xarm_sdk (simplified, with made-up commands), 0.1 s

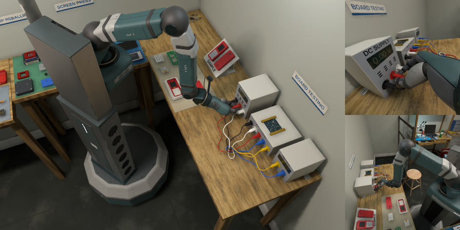R 307 -533 846, 74 -37 -57, -44 -90 2, 5, tips 17 33 124, 16 59 126, 7 45 63. Base. Camera -467 -771 1908, 44 35 -83, 59 -81 -2
arm.set_servo_cartesian([307.2, -532.6, 846.1, 178.1, -55.5, -24.3])
arm.set_gripper_position(41)
arm.move_thumb(16.6, 32.6, 123.8)
arm.move_index(15.9, 59.0, 125.8)
arm.move_middle(6.5, 45.3, 62.7)
base.move(0.0, 0.0, 0.0)

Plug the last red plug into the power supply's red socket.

arm.set_servo_cartesian([299.1, -527.5, 843.7, 184.6, -57.0, -32.0])
arm.set_gripper_position(40)
arm.move_thumb(16.6, 32.5, 123.8)
arm.move_index(15.9, 58.5, 125.6)
arm.move_middle(6.5, 44.8, 63.1)
